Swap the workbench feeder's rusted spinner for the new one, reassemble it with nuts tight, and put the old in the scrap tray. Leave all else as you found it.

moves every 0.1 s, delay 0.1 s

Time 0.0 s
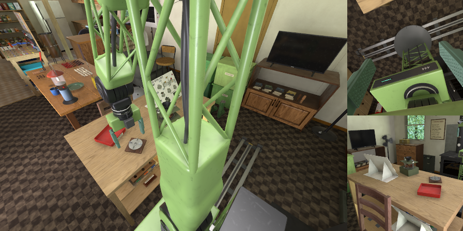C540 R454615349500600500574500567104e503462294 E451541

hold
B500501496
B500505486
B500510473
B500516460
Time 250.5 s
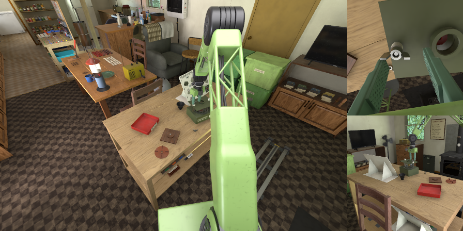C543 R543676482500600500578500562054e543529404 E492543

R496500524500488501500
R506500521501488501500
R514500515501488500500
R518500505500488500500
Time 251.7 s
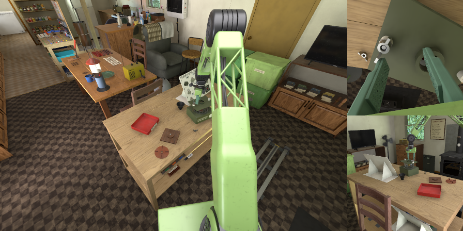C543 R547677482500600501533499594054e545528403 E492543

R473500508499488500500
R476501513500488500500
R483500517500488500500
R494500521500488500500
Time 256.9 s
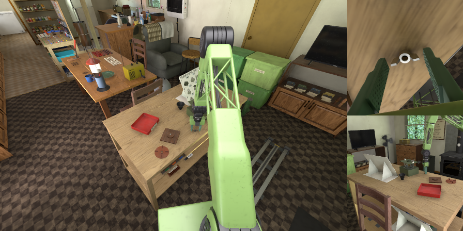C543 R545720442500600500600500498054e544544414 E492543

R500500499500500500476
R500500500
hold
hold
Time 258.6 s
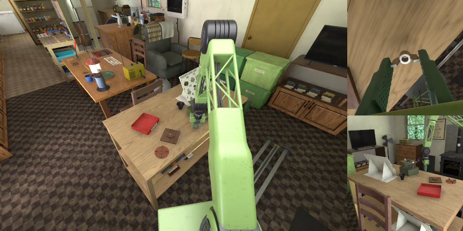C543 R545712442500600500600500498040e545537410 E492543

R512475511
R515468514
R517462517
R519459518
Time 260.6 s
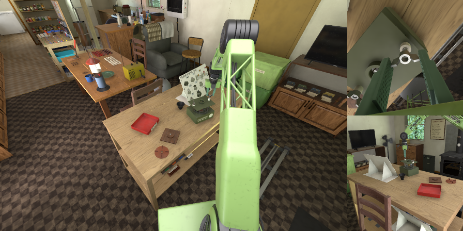C543 R577673498500600500600500498040e564538409 E492543

hold
hold
R500503500
R500506500
R500507500
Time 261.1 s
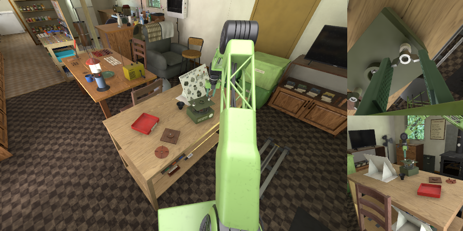C543 R577675498500600500600500498040e564538410 E492543

R499506500
R499504500
R500502500500502500500
R500501500500516500500
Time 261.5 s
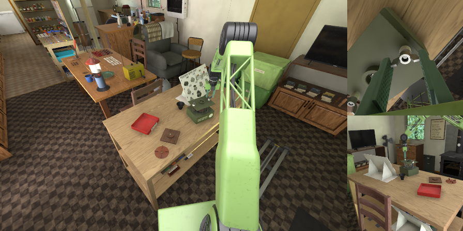C543 R577676498500600500600500497040e564539410 E492543

R500501500500532500500
R499501500500539500500
R499501500500539500500
R499501500500539501500
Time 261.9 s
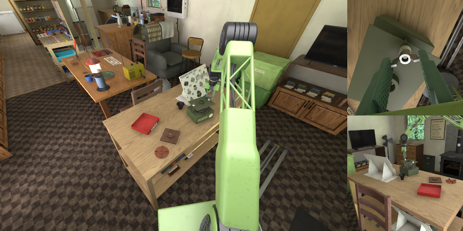C543 R577676498500600500588500452040e564539410 E492543

R500501500500539501500
R500501500500539500500
R500501500500538500500
R499501500500524500500
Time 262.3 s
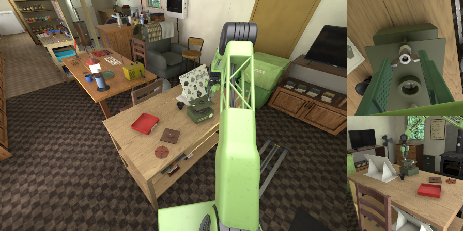C543 R577676498500600500546500411040e564539410 E492543

R499501499500508500500
hold
R500501499
R500501499500500500514
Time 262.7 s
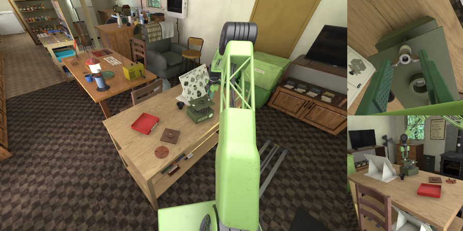C543 R577676498500600500532500405040e564539410 E492543

hold
hold
hold
R499500500
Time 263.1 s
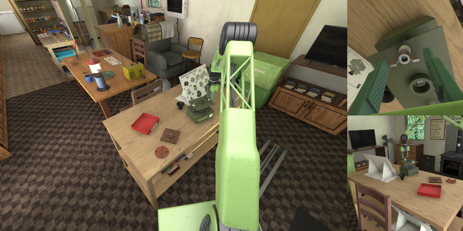C543 R577677498500600500532500405054e564539410 E492543

R493499498
R486497496
R490497492
R501499490500499500500
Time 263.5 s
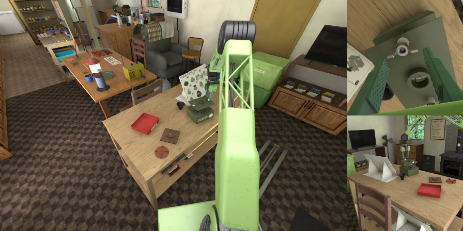C543 R573676496500600500532500405054e562537409 E492543

R514499497500495501500
R522500505500491501500
R526501507500489500500
R526500504500488499500
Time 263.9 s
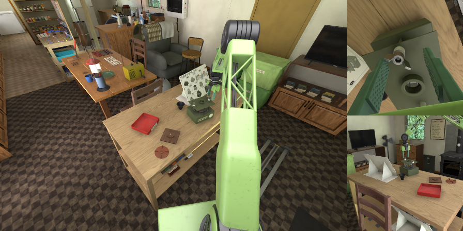C543 R581676496499600500543500410054e567538409 E492543

R523500495500487500500
R517501485500488500500
R507500481500488500500
R496499482500488499500
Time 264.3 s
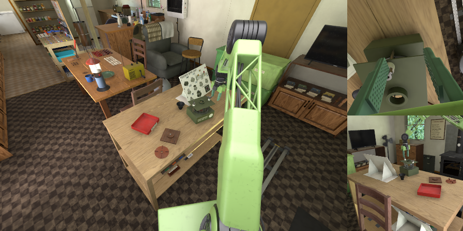C543 R588676492499600500560501420055e572536407 E492543

R488500483500488499500
R484501486500488500500
R482500495499488500500
R481500506499488500500
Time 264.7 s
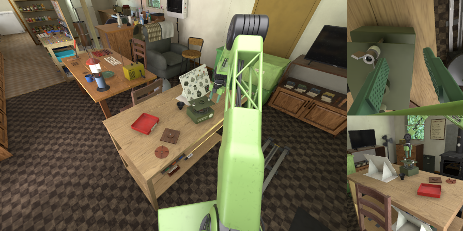C543 R582676487500600500573500432054e568532405 E492543

R484500515500487500500
R491500521500488500500
R500500524500488500500
R509501525500488501500
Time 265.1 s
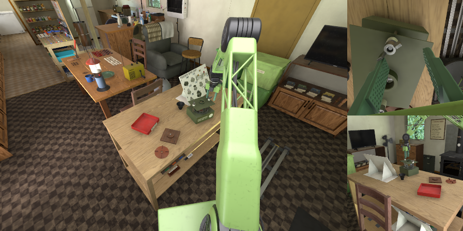C543 R578676495500600500585499447054e565537409 E492543

R516501522500488501500
R520501518501488500500
R522501509501488500500
R522500498501488500500
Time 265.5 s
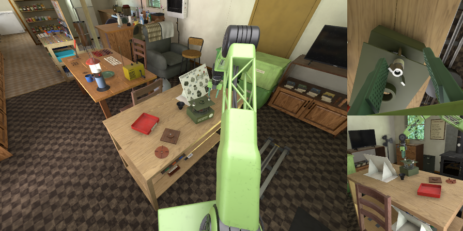C543 R586676502499600500593500464055e570543412 E492543

R516500489500488500500
R507500482500488499500
R501500479500488499500
R496499479500488500500
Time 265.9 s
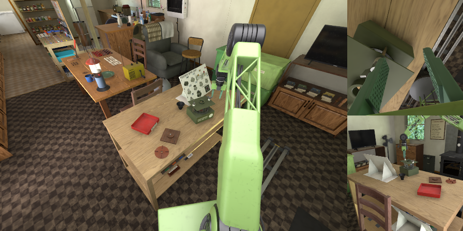C543 R590676495500600500598500482054e573539409 E492543

R489500485500488500500
R481500494500488500500
R478500504500488500500
R480500512500488500500
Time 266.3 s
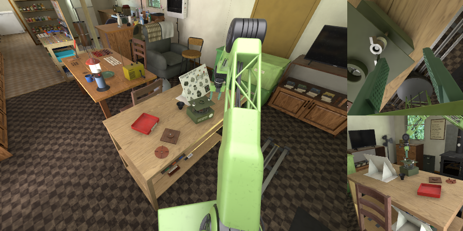C543 R583676492500600501600500500054e569536407 E492543

R486500520499488500500
R493500526499488500500
R500501528500488501500
R505501526501488501500
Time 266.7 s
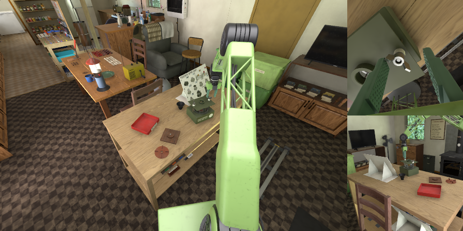C543 R580676502500600499598500519055e566543412 E492543

R513501519501488500500
R519501511500488500500
R519500500500488500500
R517500490501488500500
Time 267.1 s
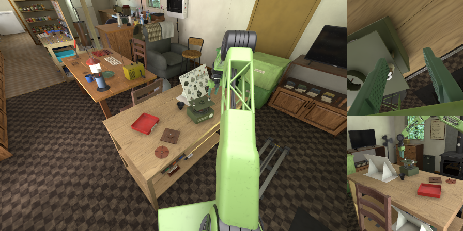C543 R586677507499600499593501537055e570547414 E492543

R512500482501488500500
R509500481500488499500
R500500481500488499500
R489500484500488500500
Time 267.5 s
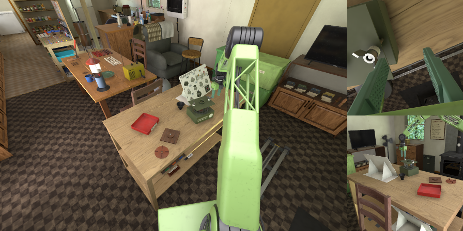C543 R589677500500600500584500554054e572542410 E492543

R480499491500488500500
R476500498500488500500
R476500508499487500500
R479500517499488500500
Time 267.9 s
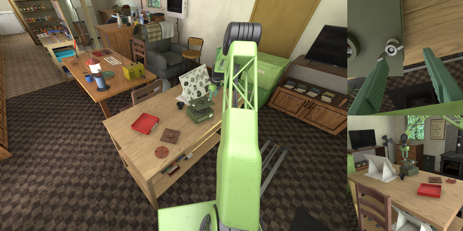C543 R580677499500600500572500569054e567540411 E492543

R483501522500488501500
R488500523500488501500
R500500522500488500500
R510501521500488500500
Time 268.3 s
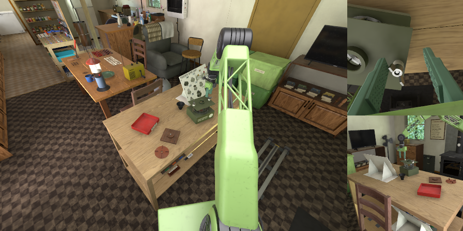C543 R576677508500600499558501581055e564547415 E492543

R516501512501488500500
R519501501501488500500
R520500493501488500500
R519500489500489500500
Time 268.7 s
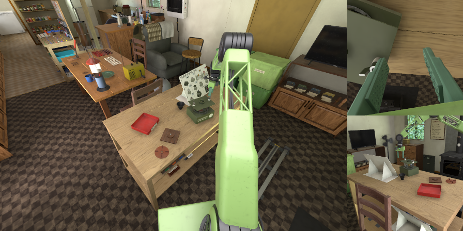C543 R583677510500600500542500591054e568549415 E492543

R511500482500493500500
R501500477500497500500
R490499479
R483500484
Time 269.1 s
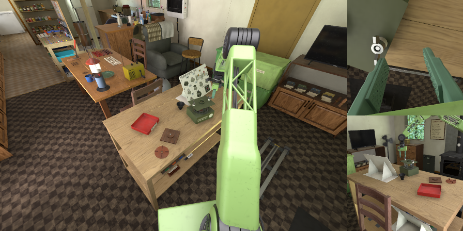C543 R584677502500600501536500593054e569543412 E492543

R484500487
R490499490
R491499495
R489500502
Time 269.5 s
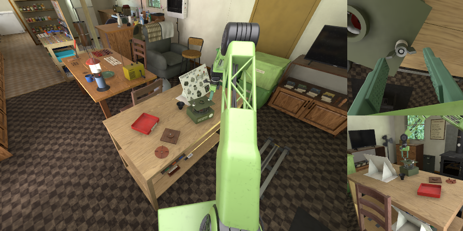C543 R579677498500600500536500593054e566539410 E492543

R491501503
hold
hold
hold
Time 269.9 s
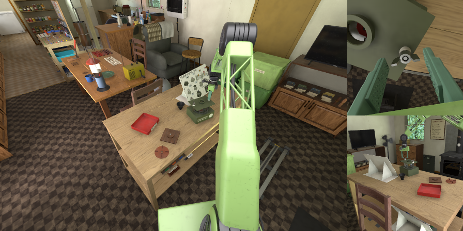C543 R577677498500600500536500593054e565540410 E492543

R500501500500501500500
R500502500500502500476
hold
hold
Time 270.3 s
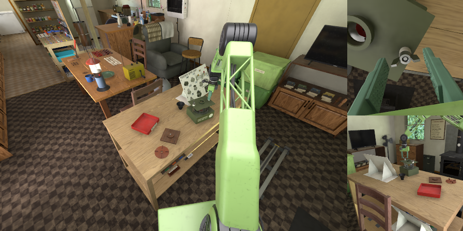C543 R577678498500600500538500593045e565540411 E492543

hold
hold
hold
R500499500500503500500
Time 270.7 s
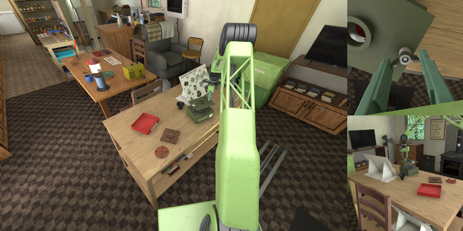C543 R577678498500600500538500593040e565540411 E492543

R500499500500517500500
R500499500500532500500
R500499500500539500500
R500499500500540500500
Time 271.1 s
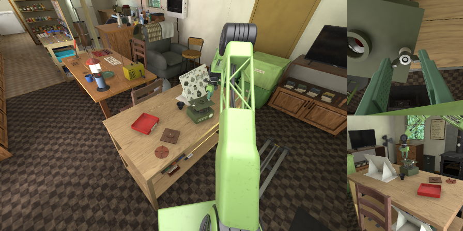C543 R577678498500600500572500570040e565540411 E492543

R500499500500539500500
R500499500500539500500
R500499500500540500500
R500499500500540500500
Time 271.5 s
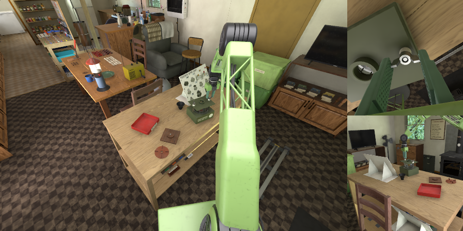C543 R577678498500600500599500516040e565540411 E492543

R500499500500539500500
R499499500500539500500
R499499500500540500500
R499499500500540500500
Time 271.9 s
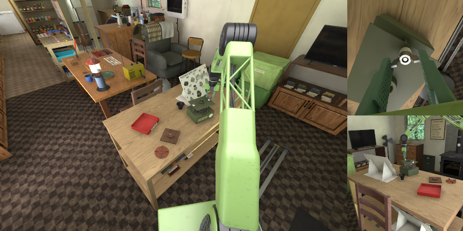C543 R577678498500600500590500457040e564540411 E492543

R499499500500540500500
R499499500500540500500
R499499500500530500500
R499499500500514500500
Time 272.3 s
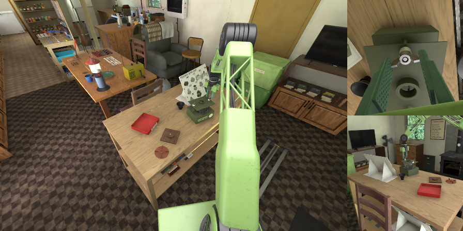C543 R577678498500600500556500417041e564540411 E492543

hold
hold
R500499501500501501514
hold
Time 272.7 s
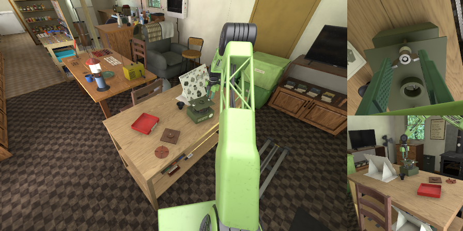C543 R577678498500600500553500415043e565540411 E492543

R500500500500501500500
hold
R499498500
R499491500500499500500
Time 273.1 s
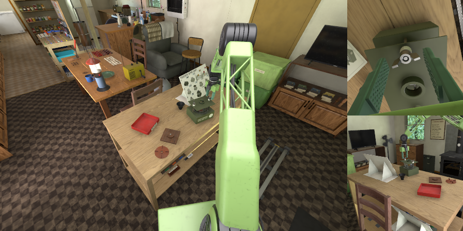C543 R577677498500600500553500415054e564540411 E492543

R497484498500495500500
R490484494500482500500
R483488491500470500500
R481494490500464500500
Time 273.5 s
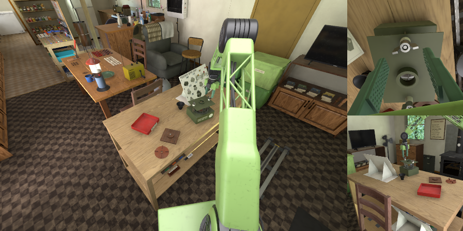C543 R572671496500600500573500431054e562534407 E492543

R482498490500463500500
R483500491500463500500
R484499492500463500500
R485499491500462500500
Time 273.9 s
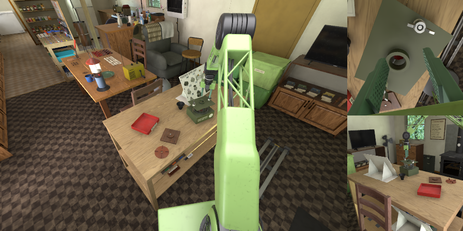C543 R565670492500600500598500482054e557531405 E492543

R486500492500462500500
R485500492500463500500
R485500492499463500500
R486499493500463500500
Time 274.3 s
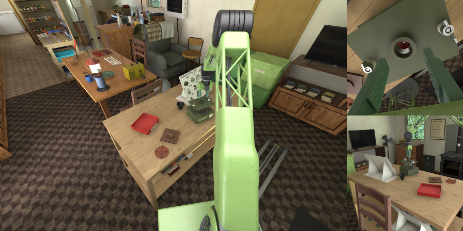C543 R558670488500600500592500539054e553529404 E492543

R486499493500463500500
R486499491500462500500
R484500492500462500500
R483500491500463500500
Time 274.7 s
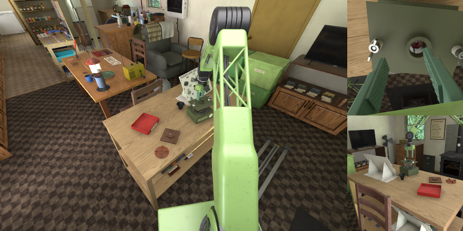C543 R552670485500600500556500583054e549526402 E492543

R483500490500463500500
R482499490500463500500
R481500490500465500500
R485505493500474500500
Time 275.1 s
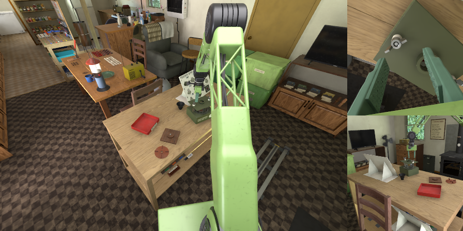C543 R544670481500600500503500600054e544524400 E492543

R492508496500485500500
R497506498500493500500
hold
hold
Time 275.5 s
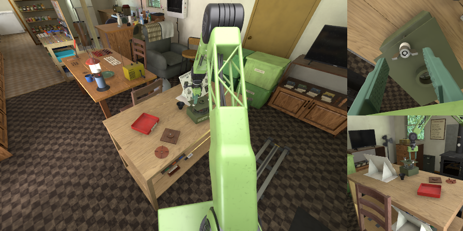C543 R542672479500600500488500599054e543524401 E492543

hold
hold
R500501500
R500506500
R500510500
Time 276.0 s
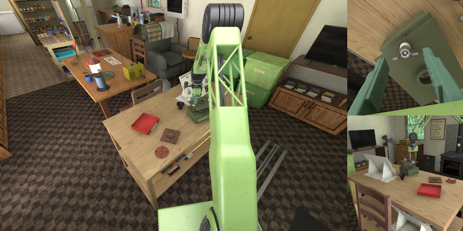C543 R542673479500600500489499599054e543525401 E492543

R500511500
R500510500
R500506500
R500502500
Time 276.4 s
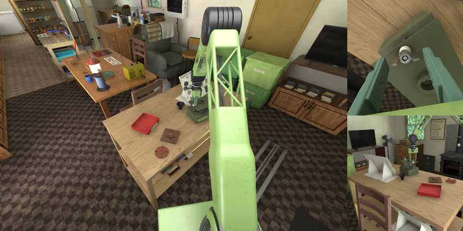C543 R542677479500600500489500599054e543527403 E492543

R500500500500500500476
hold
hold
hold
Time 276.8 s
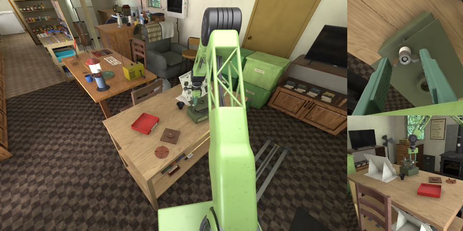C543 R542678479500600500489500599041e543527403 E492543

hold
hold
R500499500500503500500
R500499500500517500500
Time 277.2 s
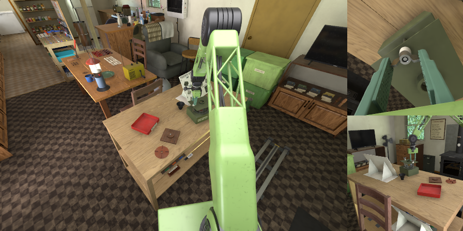C543 R542678479500600500490500600040e543527403 E492543

R500499500500531500500
R500499500500538500500
R500499500500539500500
R500499500500539500500
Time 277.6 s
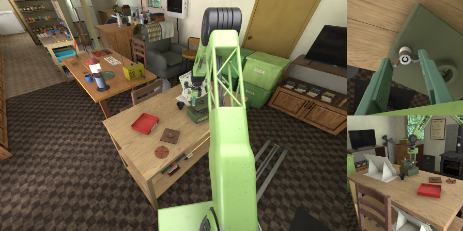C543 R542678479500600500542500591040e543527403 E492543

R500499500500540500500
R500499500500540500500
R500499500500540500500
R499499500500540500500
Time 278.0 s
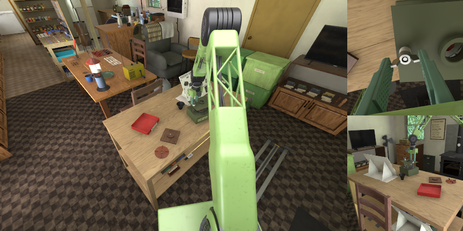C543 R542678479500600500586500550040e542527403 E492543

R499499500500539501500
R500499500500539501500
R500499500500540501500
R499499500500538501500
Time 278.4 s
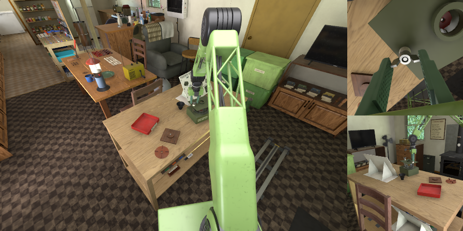C543 R542678479500600500600500494040e543527403 E492543

R499499500500524500500
R500500500500509500500
hold
hold
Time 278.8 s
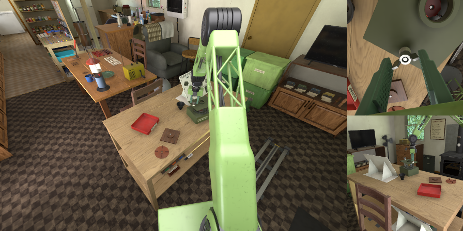C543 R542678480500600500596500473040e543527403 E492543

R499500499500501500514
hold
hold
hold
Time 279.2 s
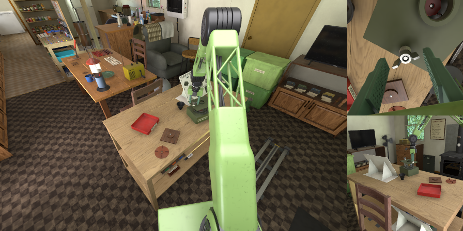C543 R541678479500600500596500472054e542527403 E492543

R500496500
R500488500
R496482506500499500540
R489480515500497500540
